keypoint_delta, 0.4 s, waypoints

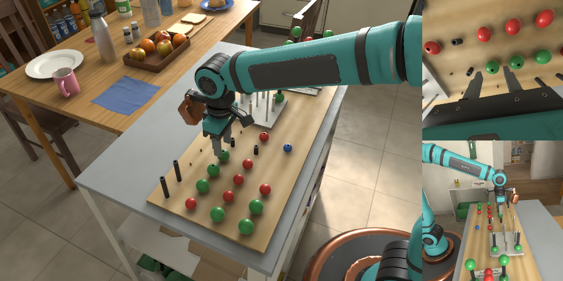R -13 624 623, 0 100 0, -48 0 -88, 46. Camera 689, -5 69 72, 100 7 0

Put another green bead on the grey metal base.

R500535500
